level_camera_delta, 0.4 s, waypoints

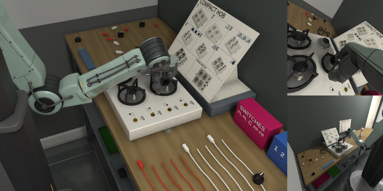R 70 647 844, 5 99 9, 34 -10 93, 33, tips 19 21 148, 19 92 149, 8 53 89, -13 48 80. Base. Camera 1559, 0 64 77, 100 -1 0

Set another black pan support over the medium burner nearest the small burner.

R500496500500500500494t500503500i500497500m500500500r500500500 B500500500
